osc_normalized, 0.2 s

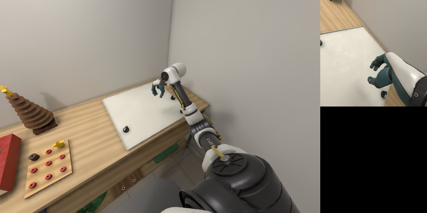R 549 -386 162, 0 0 -100, 96 29 0, 26, tips 14 27 125, 24 67 125, 6 67 126, -10 40 66, -21 39 59. Base. Head -36 41. Camera 90 -56 611, 57 -43 -70, -58 -81 3

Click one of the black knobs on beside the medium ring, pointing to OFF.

[0.004, 0.000, -0.003, 0.000, 0.000, 0.000, 0.46, 0.000, 0.000, 0.000, 0.000, 0.000, 0.000, 0.000, 0.000, 0.000, 0.000, 0.000, 0.000, 0.000, 0.000, 0.000, -0.092, -0.171, -0.120, 0.000, 0.000]
